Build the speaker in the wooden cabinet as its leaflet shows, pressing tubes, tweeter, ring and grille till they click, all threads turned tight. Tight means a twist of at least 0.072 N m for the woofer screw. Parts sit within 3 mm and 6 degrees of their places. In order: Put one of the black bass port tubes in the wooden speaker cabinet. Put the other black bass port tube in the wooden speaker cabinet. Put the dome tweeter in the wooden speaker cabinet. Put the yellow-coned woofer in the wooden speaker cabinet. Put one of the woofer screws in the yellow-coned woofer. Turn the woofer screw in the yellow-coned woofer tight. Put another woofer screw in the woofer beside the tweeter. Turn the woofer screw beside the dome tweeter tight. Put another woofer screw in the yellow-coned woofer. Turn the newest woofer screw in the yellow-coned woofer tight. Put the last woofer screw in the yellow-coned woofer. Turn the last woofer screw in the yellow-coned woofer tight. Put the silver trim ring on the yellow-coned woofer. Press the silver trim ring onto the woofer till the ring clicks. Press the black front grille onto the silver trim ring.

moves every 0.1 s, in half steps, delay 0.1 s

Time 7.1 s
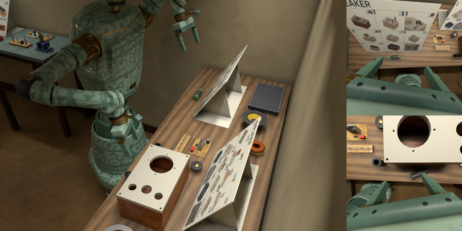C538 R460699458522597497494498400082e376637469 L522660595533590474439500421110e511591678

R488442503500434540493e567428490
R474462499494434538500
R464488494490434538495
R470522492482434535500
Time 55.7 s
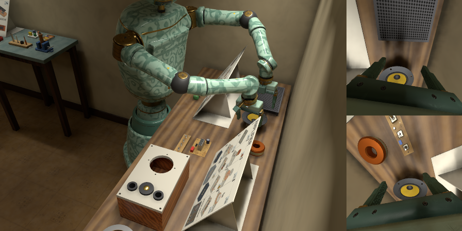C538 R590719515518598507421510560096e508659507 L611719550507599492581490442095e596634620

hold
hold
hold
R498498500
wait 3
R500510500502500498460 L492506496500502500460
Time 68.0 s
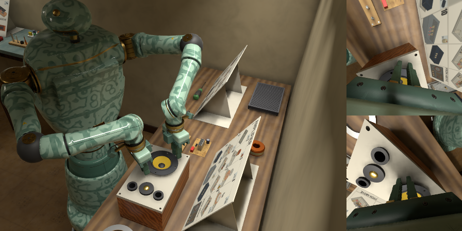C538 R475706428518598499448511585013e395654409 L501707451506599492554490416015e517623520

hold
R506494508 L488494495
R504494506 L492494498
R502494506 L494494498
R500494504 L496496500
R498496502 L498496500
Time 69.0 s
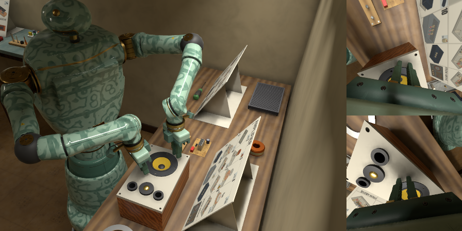C538 R474705428520598500448511585017e393654408 L502707451504599490553490416015e518624521

R494490498500500500528 L504490504500500500532
R496486500 L504484504
R498484500500500500529 L502482502500500500529
R498482500 L500482502
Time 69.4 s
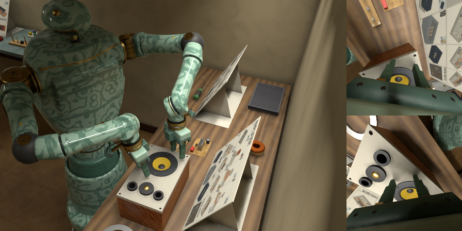C538 R473703428521598500448511585061e392653408 L502705451504599491553490416061e518622523

R500482500500500500521 L498482500500500500521
R500482500 L498484500
R500486502 L500486500
hold
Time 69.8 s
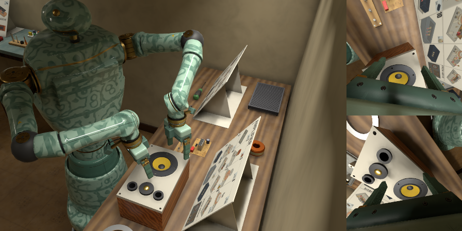C538 R473700428521598500448511585096e392651408 L502701451504599491553490416096e518621523

hold
R498498500 L498498502
hold
hold
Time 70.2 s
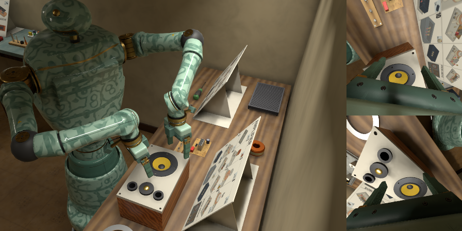C538 R473699428521598500448511585096e392651407 L502701451504599491553490416096e518620523

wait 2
R486478497496500498500 L501484524500498500488
R468458494492502496500 L501472550502494500465
R442452491486504491500 L504480580504490502500e517474565
R423458488483504487500 L505496600504486502479
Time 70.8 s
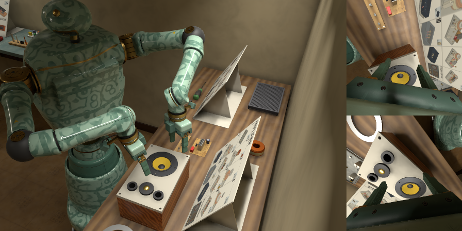C538 R468694427523597496449516585096e385647404 L503697459504600491556491418061e521617532

R415460485481504487500 L504516604506484504500
R415462483481504487500 L505536598508484504487
R427468486483504489500 L504564582508486504500e523546555
R443474489486504493500 L503588564506486502493e522572537
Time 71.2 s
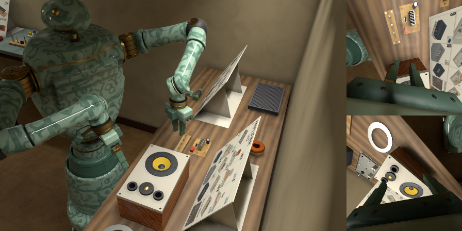C538 R450685424534592482455533583096e367643400 L504702480502600495565495424027e526621548

R468486494492502498500 L503600548506484502500e519582523
R490494497498500500500 L502600534506486502500e512572507
L501590518504490502500e506564496
R500500500 L502570506502494500500e502558494
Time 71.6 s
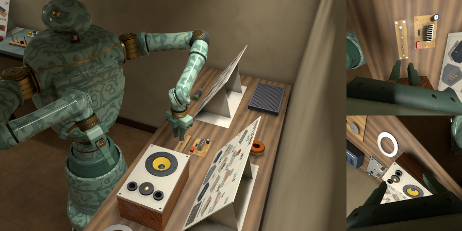C538 R444682423536591477456538582096e363642399 L505724489500600500573500432020e528637551

L500540504e500536498
hold
hold
hold
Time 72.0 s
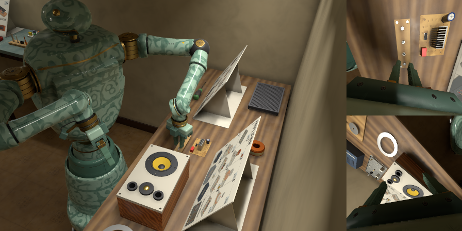C538 R444682423535591477456538582096e363641399 L505731490500600500574500433020e528642550

hold
hold
hold
L500508496
L498516494500500500497
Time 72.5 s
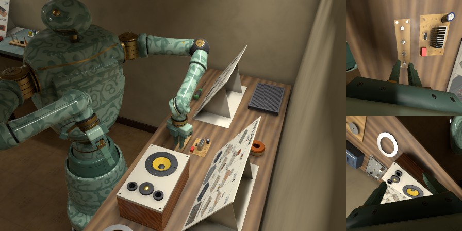C538 R444682423535591477456538582096e363641399 L505732489500600500574500433020e528642550

L498518496
L498512500
L500506500500500500500
hold
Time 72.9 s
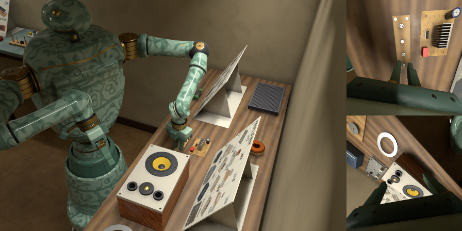C538 R444682423535591477456538582096e363641399 L504735489500600500574500433017e528644548

hold
L500498502500500500483
hold
hold
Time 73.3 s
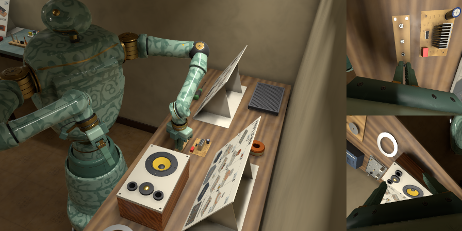C538 R444682423535591477456538582096e363641399 L505735489500600500574500433008e528644549

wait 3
L498472500
L498442500
L498418500500498500500
L496406498500496502500
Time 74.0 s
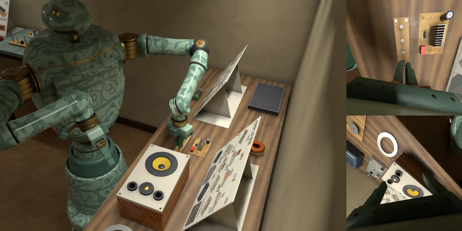C538 R444682423535591477456538582096e363641399 L505726489500600500574500433008e529638552

L491404485
L488406469502496500500e493446480
L482410455502496500500
L477420445500496500500
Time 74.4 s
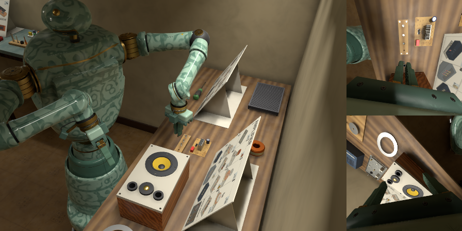C538 R444682423535591477456538582096e363642399 L503706484500600500576500435008e527628549

L472446428
L467472414500496500500
L463490408
L465500410498498500500
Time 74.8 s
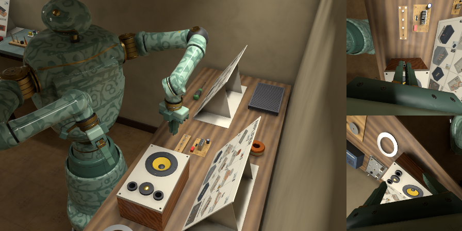C538 R444682423535591477456538582096e363641399 L496696468500600501578501437008e522624531

L474516430498498500500
L482526453498498500500
L491520476
hold
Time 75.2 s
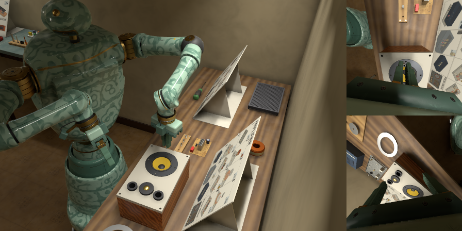C538 R444682422535591477456538582096e363642399 L491699454500600501579501438008e518627520

hold
L500500502
hold
hold
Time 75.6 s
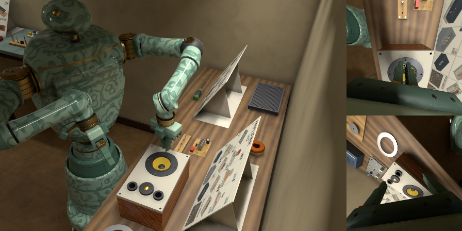C538 R444682423535591477456538582096e363642399 L491700453500600500579500438008e518627520

hold
L500500502
L502506500
L504510500
L504508500
